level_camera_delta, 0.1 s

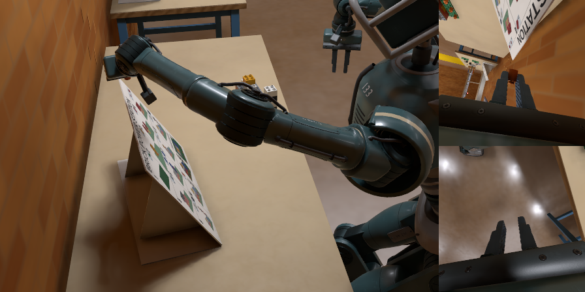R 335 848 1597, 0 100 0, -98 0 22, 23. L -246 631 1211, -26 59 77, -95 0 -32, 15. Base. Camera 977, -3 58 82, 100 4 0

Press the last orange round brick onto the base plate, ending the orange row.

R500500500 L537500541500504500494
